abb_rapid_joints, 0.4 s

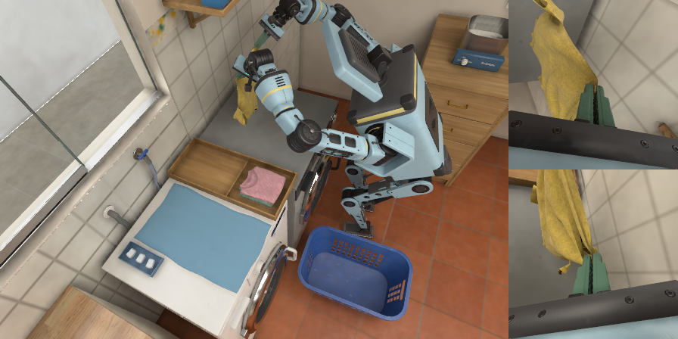R joints 151 29 -80 74 -87 75 -38, 660 -116 1209, 62 36 -69, 78 -16 61, 3. L joints 150 26 -80 68 94 -74 -44, 677 105 1211, 61 -39 -69, 78 12 62, 3. Torso joints 321. Base. Camera 244 1070 2023, 24 -53 -82, -95 -28 -10
T_ROB_R: MoveAbsJ [150.7,28.8,-80.4,74.5,-86.8,74.6,-37.6], vmax, fine, tool0;
T_ROB_R: g_MoveTo 2.7;
T_ROB_L: MoveAbsJ [149.9,25.5,-79.9,68.3,94.2,-73.8,-43.7], vmax, fine, tool0;
T_ROB_L: g_MoveTo 3.4;
Set_torso [320.9];
Set_base [0.0,0.0,0.0];

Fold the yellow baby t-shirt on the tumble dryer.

T_ROB_R: MoveAbsJ [150.1,27.8,-80.9,71.2,-88.9,72.9,-39.9], vmax, fine, tool0;
T_ROB_R: g_MoveTo 1.2;
T_ROB_L: MoveAbsJ [148.8,23.2,-79.9,63.7,91.6,-71.4,-46.8], vmax, fine, tool0;
T_ROB_L: g_MoveTo 0.0;
Set_base [-0.1,-0.1,0.0];
